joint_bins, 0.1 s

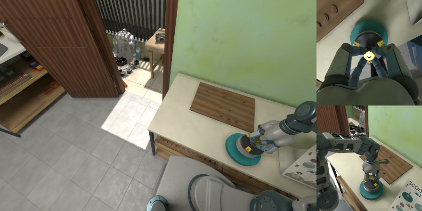R joints 82 -80 2 124 0 54 165, 378 -177 953, 0 0 -100, -98 -22 0, 25, tips 0 -22 156, 21 0 157, 0 22 157, -22 0 157. Torso joints 581. Base. Camera 5 192 1541, 51 23 -83, 41 -91 0

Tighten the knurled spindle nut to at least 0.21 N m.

128 128 128 128 128 128 128 15 128 128 128 128 128 128 128 128 128 128 128 128 128 128 128 128
